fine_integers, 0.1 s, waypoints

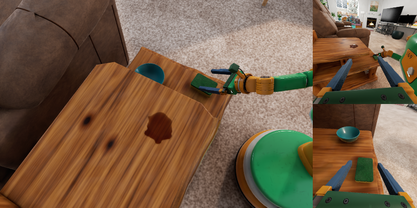R 272 -394 464, 48 -63 -61, -79 -61 0, 80. L 292 107 748, 31 -91 -26, -91 -36 18, 80. Camera 576 12 1316, -9 -40 -91, -95 30 -4
27237,-39383,46394,22600,-11111,11102,8000,29156,10658,74791,17418,-10085,11568,8000

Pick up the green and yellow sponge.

26856,-39027,46159,23173,-11161,10309,8000,29102,10635,74744,17423,-10092,11572,8000
